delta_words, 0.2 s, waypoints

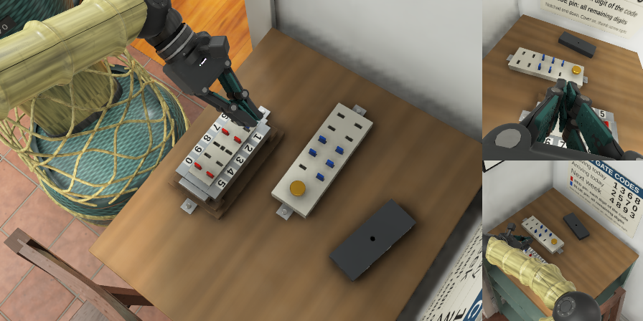R -77 742 364, 58 68 -44, -61 0 -79, 3. Camera 858, -11 93 36, 99 11 0

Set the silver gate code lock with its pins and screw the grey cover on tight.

R down 5 close 3
